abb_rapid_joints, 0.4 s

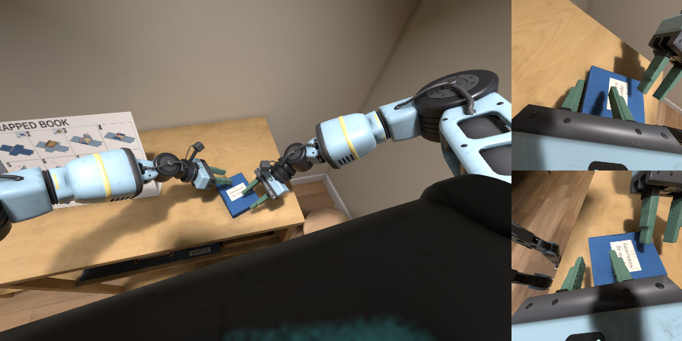R joints 112 39 -131 104 -21 22 -110, 417 -80 63, -8 76 -64, 95 25 18, 46. L joints 102 24 -116 83 -40 20 -54, 529 -18 62, 10 -76 -64, -95 -25 16, 46. Torso joints 462. Base. Camera 149 -21 571, 58 -17 -79, -28 -96 0
T_ROB_R: MoveAbsJ [112.2,39.3,-131.4,104.1,-21.0,22.3,-109.8], vmax, fine, tool0;
T_ROB_R: g_MoveTo 45.5;
T_ROB_L: MoveAbsJ [102.4,23.7,-116.1,82.8,-40.3,20.2,-53.6], vmax, fine, tool0;
T_ROB_L: g_MoveTo 46.2;
Set_torso [461.8];
Set_base [0.0,0.0,0.0];

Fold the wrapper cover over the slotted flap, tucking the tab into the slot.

T_ROB_R: MoveAbsJ [113.0,40.1,-131.5,104.4,-20.9,23.1,-109.5], vmax, fine, tool0;
T_ROB_L: MoveAbsJ [103.2,24.4,-116.3,83.9,-40.4,20.2,-53.3], vmax, fine, tool0;
Set_base [0.0,0.1,0.0];
